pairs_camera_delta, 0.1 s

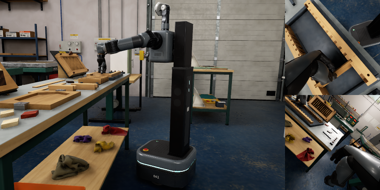R 95 -371 2557, -2 99 16, -100 -2 -4, 52, tips 17 12 124, 27 81 125, 6 81 125, -16 81 121. L -331 -178 1958, -5 83 -55, -5 -56 -83, 0, tips 17 -38 123, 24 -54 125, 6 -55 125, -14 -43 56. Base. Camera 1051, 2 -99 -17

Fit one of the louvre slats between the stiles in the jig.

R: position x=+0 y=+0 z=+0 grip=+1 thumb thumb_x=+0 thumb_y=-1 thumb_z=+0 index index_x=+0 index_y=+1 index_z=+0 middle middle_x=+0 middle_y=+1 middle_z=+0 ring ring_x=+0 ring_y=+0 ring_z=+0 | L: position x=+0 y=+5 z=-4 rotation rx=+0.0 ry=+0.0 rz=+0.1 grip=+1 thumb thumb_x=+4 thumb_y=-25 thumb_z=-11 index index_x=-1 index_y=+14 index_z=-6 middle middle_x=+0 middle_y=+11 middle_z=-6 ring ring_x=+0 ring_y=+0 ring_z=+0 | base forward=+0 left=+0 turn_left=+0.0
